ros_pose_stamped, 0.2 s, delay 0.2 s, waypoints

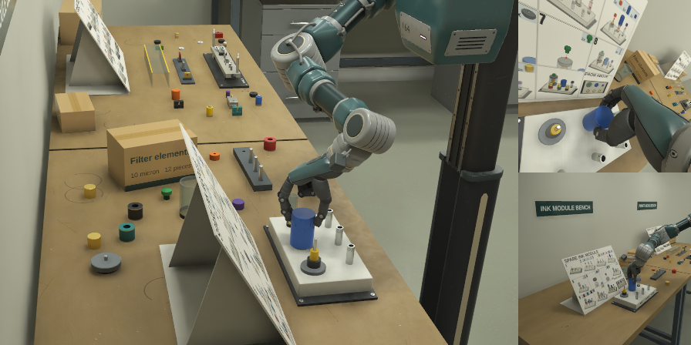R 399 208 101, 0 0 -100, 72 -69 0, 41, tips 15 20 124, 24 75 125, 7 76 125, -10 41 58, -22 41 52. Base. Camera 891 1407 803, -28 -86 -43, -96 29 5
pose: {position: {x: 0.3986, y: 0.2079, z: 0.1013}, orientation: {x: -0.919, y: -0.394, z: 0.000, w: 0.001}}
gripper: {position: 0.0405}
thumb: {thumb_x: 0.0151, thumb_y: 0.0199, thumb_z: 0.1242}
index: {index_x: 0.0244, index_y: 0.0752, index_z: 0.1251}
middle: {middle_x: 0.0066, middle_y: 0.0757, middle_z: 0.1251}
ring: {ring_x: -0.0099, ring_y: 0.0408, ring_z: 0.0581}
little: {little_x: -0.0217, little_y: 0.0407, little_z: 0.0520}
base: {forward: 0.0000, left: 0.0000, turn_left: 0.000}

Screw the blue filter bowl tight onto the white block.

pose: {position: {x: 0.3984, y: 0.2061, z: 0.1021}, orientation: {x: -0.754, y: -0.657, z: 0.003, w: 0.000}}
gripper: {position: 0.0477}
thumb: {thumb_x: 0.0150, thumb_y: 0.0158, thumb_z: 0.1242}
index: {index_x: 0.0240, index_y: 0.0793, index_z: 0.1253}
middle: {middle_x: 0.0065, middle_y: 0.0799, middle_z: 0.1253}
ring: {ring_x: -0.0100, ring_y: 0.0408, ring_z: 0.0586}
little: {little_x: -0.0215, little_y: 0.0402, little_z: 0.0529}
